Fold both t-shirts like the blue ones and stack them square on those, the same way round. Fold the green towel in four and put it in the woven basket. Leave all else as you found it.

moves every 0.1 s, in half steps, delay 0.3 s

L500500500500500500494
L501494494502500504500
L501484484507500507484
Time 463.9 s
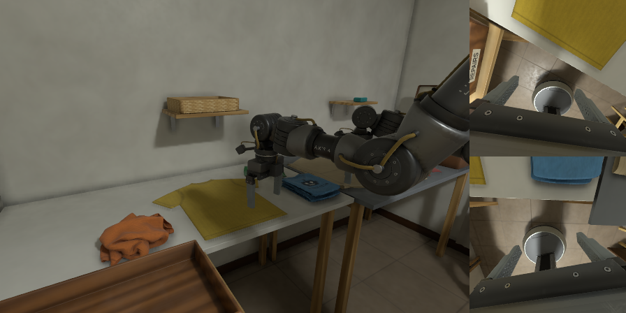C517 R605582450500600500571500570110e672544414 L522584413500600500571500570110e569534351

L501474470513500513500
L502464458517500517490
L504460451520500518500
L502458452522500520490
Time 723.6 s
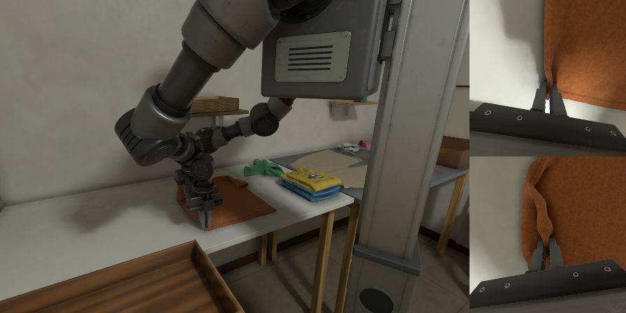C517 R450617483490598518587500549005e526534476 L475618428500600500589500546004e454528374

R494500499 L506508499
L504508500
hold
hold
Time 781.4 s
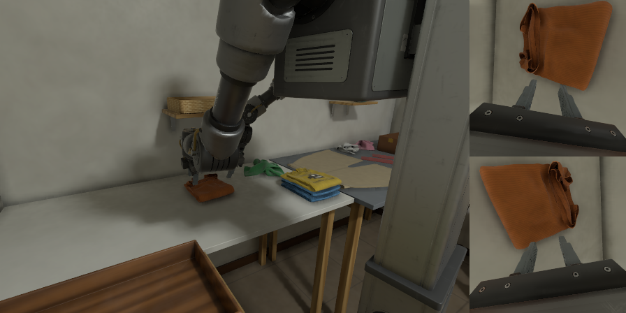C517 R489599507470590532455458579044e557497498 L455599487488590542545542421044e487541392

L500500500e478494496
Le455488492
Le445484493
Le446480497
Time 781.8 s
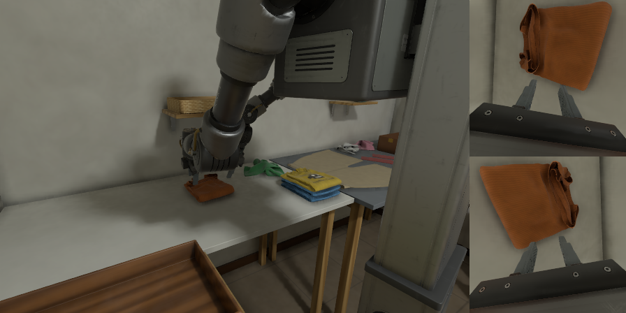C517 R489599507470590532456457579044e557497498 L455599487488590542545542421044e486541392

Le446476501
Le446472503
R502500500 Le448468506
Le449464510
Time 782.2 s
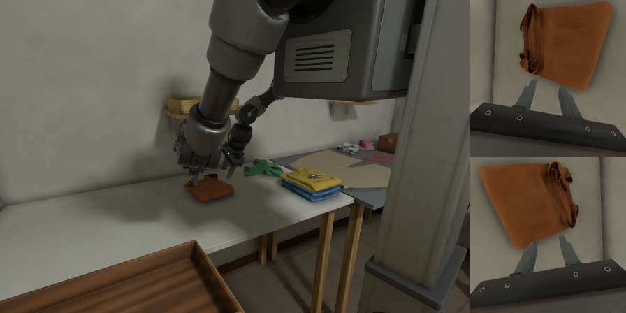C517 R489599507470590532455457579044e557497498 L455599488488590542545543421044e475537391

Le453460512
Le455458514
Le459456518
Le464456519
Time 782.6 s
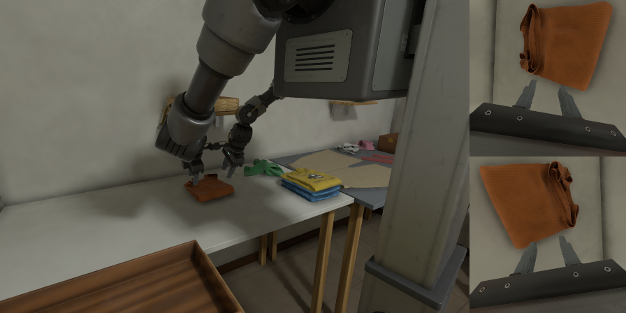C517 R489599507470590532455457579044e557497498 L455599487488590542545543421044e465530392

Le467456519
hold
hold
hold
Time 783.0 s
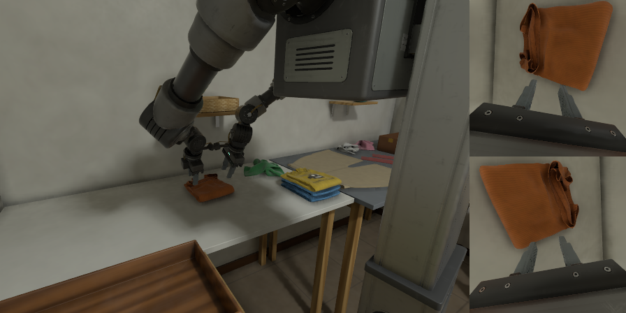C517 R489599507470590532456457579044e557497498 L455599487488590542545543421044e457521396

hold
R497500494498506502503 L497498490500502498503
R495500488496514504509 L492496481500502496509
R490500483495524506500 L485494469499502494500
R488498479495530506506 L483492461501502492508
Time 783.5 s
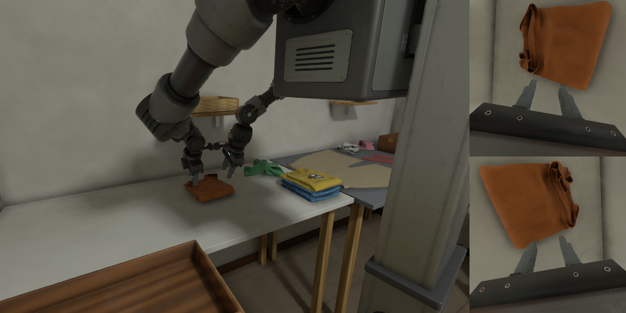C517 R489599507470590532456457579044e557497498 L455599487488590542545542421044e456520396

R488500477493532509500 L482492455501504492500e464496459
R488500477493532509506 L486492457499504492506e469496461
R490500481493532509500 L488490459499504492500e473496462
R490500481493532509505 L493494460499502492506
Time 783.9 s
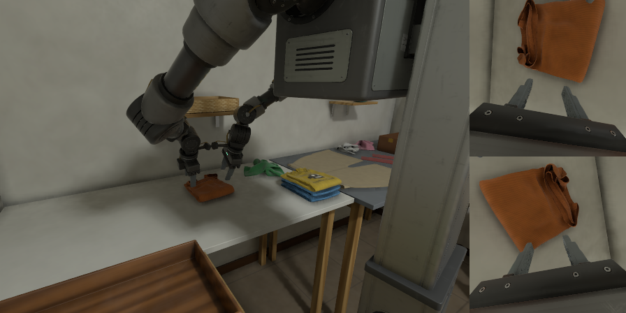C517 R487599503472590533472459587059e556500495 L452598481493590542546541421059e450520388

R490502483493532509500 L493494462501504492500
R489502483493532509506 L497496462499504490506
R489502483493532509500 L501496462499504490500
R487500483493532509506 L505496463499502492504
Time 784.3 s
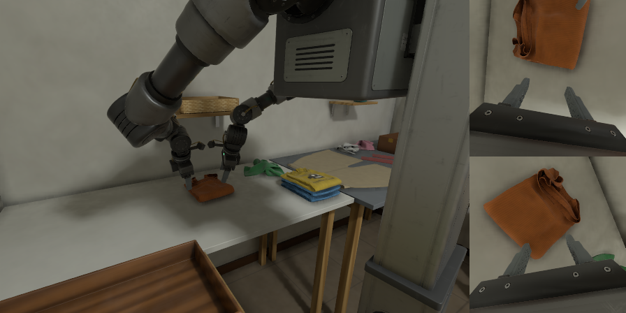C517 R485599499474590535495463593070e554504492 L450596472499591542546538420071e445520380

R489502487495532508500 L511498467499502492500
R491502489495532508506 L513498469499502490503
R489502489493532509500e488508481 L517500468497504488500
R489502491493532509504e486506481 L517500468495502486503
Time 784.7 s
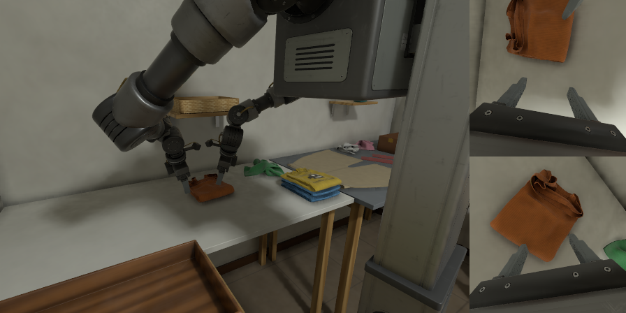C517 R483600496476590536519468593082e552507487 L450595465505591542546535419081e443521374

R487502493493532511500 L517500468493502487500
R487502493491532511500 L519500468493502487503
R490504495491530513500 L519500468495502486500
R489506493491530513504 L521502468495502486503
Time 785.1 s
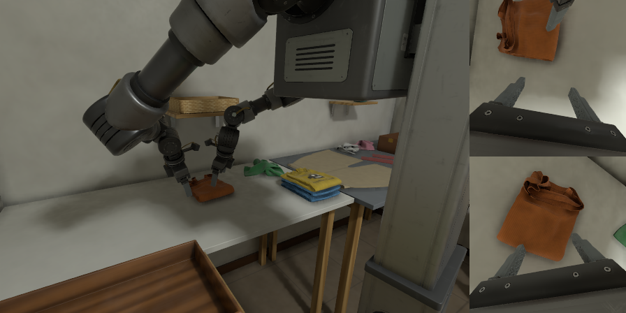C517 R481600494479591537541474587092e550509483 L454595458513591540548529417087e441521370

R489510493491530513500 L521502466493502487500
R487512493491530513500 L523502468493502487503
R490518497491530515500 L523502466495502486500
R490520499491528515504 L525502466495502486503
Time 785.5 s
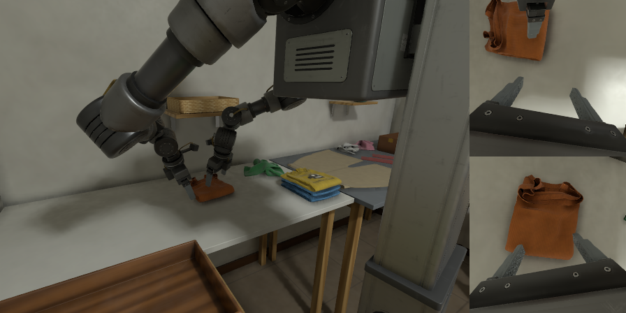C517 R478601493479591535561484577096e550512481 L458595452522591536549521415093e441521366

R494526501491526513500 L527502466495502486500
R496532500493522511500 L528504470493502487500
R498540500497514506500 L522504474495502490500
R498542500 L517502483497502492500
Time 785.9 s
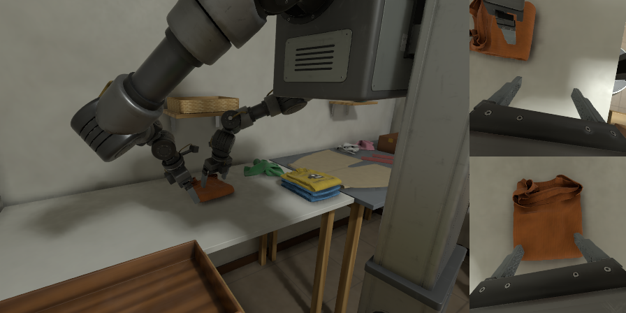C517 R476605492477591534577496564100e550516477 L462596445531589532550513414099e440522363

R500534500 L509502489
R500524500
R500516500
R500512500
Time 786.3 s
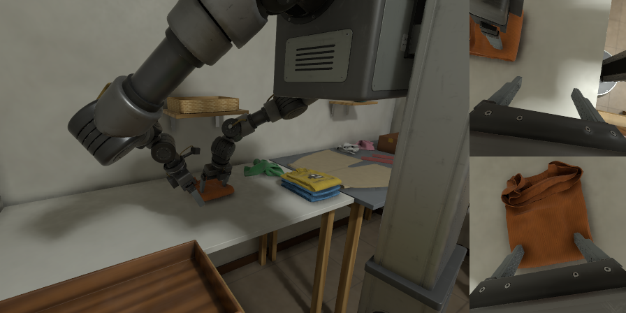C517 R476613492477591534582500557100e548519471 L467596440538588529549508413099e441523361

hold
hold
L500500500
hold
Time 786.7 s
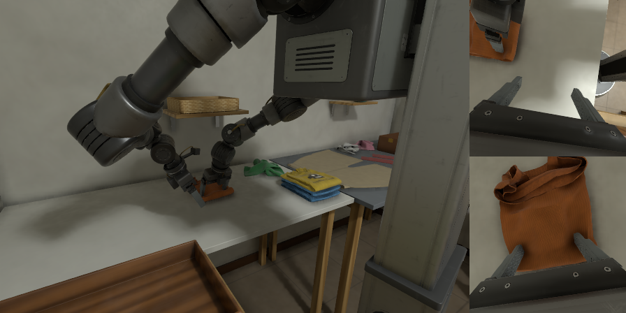C517 R475616492477591534582500557100e547519468 L467597440538588529549507413099e441523361

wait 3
L498502502
hold
hold
L498500500
hold
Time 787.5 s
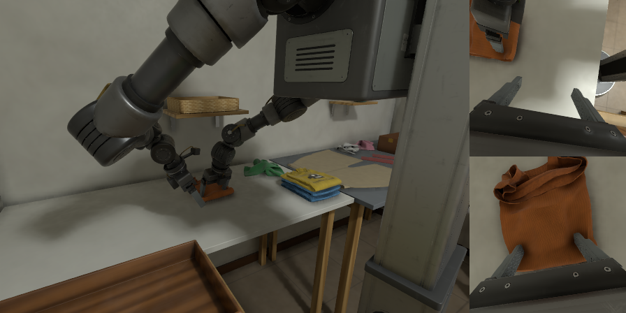C517 R475616492477591534582500557100e547519468 L467597440538588529549507413099e441523361

hold
R508504497498500500500
R513504493498500498500e509500513
R519506490496500498500
R521504486496498498500
R523504486498490498500
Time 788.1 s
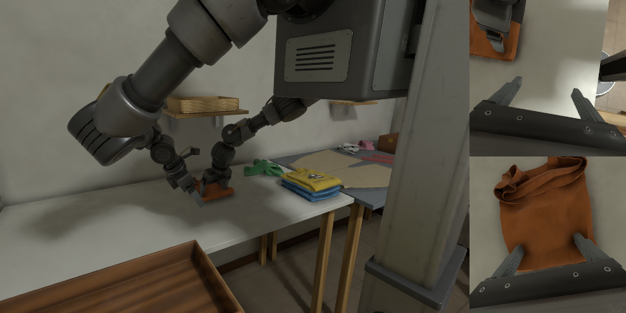C517 R476616492477591534582500557100e548519470 L466597440538588529549507413099e441523361

R525504486498482498500
R527504486498476498500
R529504483496474496500
R531504481496472496500
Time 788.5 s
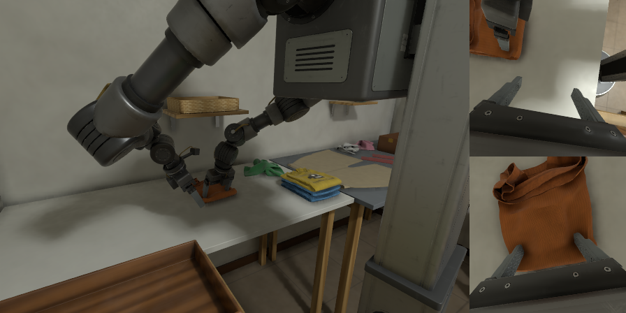C517 R480616489476592531580500560100e553520475 L466597440538588529549507413099e441523361

R533504481498470498500
R533504481498470498500
R535504481498470496500e529492532
R535504481498468496500e525490530
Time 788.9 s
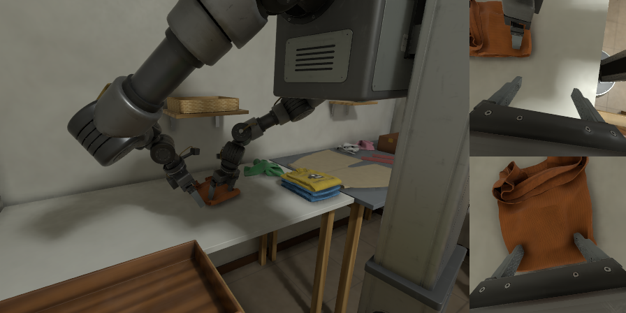C517 R485616486473593525567500574100e560521483 L466597440538588529549507413099e441523361

R534504479498466496500
R534504479498466496500
R536504479498466496500
R536504479498466498500
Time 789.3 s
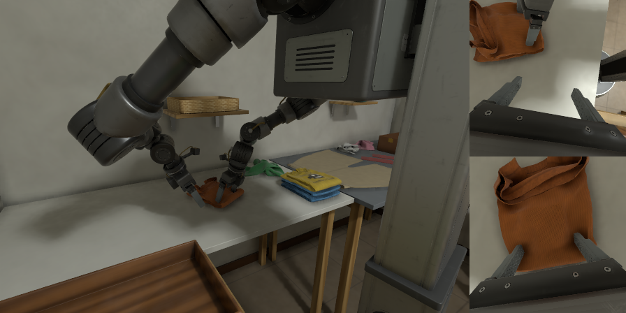C517 R491616482469593518550500587100e566519489 L466597440538588529549507413099e441523361

R534504479498466498500
R534504479498464496500
R534504479498464496500e512486519
R534504479500466496500
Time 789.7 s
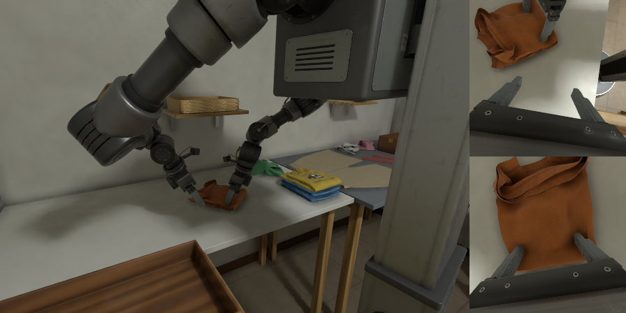C517 R497616478467594510529500596100e571518494 L466597440538588529549507413099e441523361

R534504479500466496500
R534504479500466496500
R533504483500466496500
R531504481500466496500
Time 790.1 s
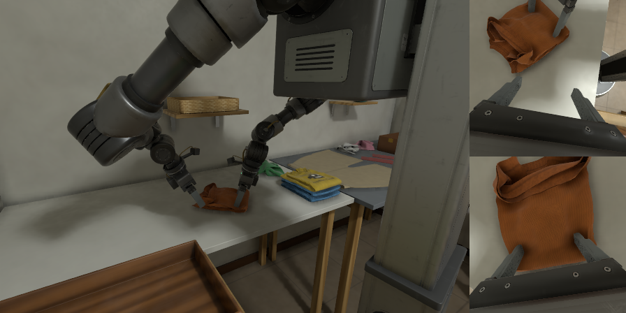C517 R504616474467595502505500600100e574515497 L466597440538588529549507413099e441523361

R529504481500468496500
R529504481500470496500e501488510
R529504483500470496500e499486508
R527504486500472496500
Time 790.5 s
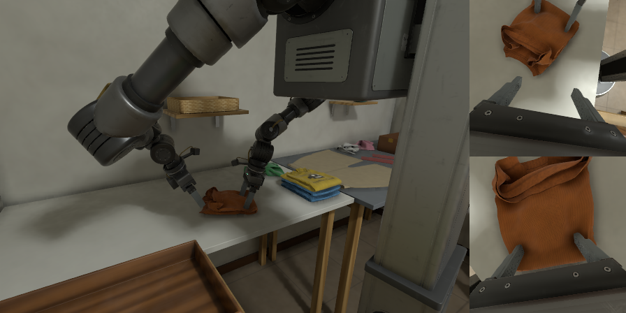C517 R509616470470595495482499598100e575513500 L466597440538588529549507413099e441523361

R523504488500472498500
R521504488500474498500
R519504490500478496500
R513504493500486496500
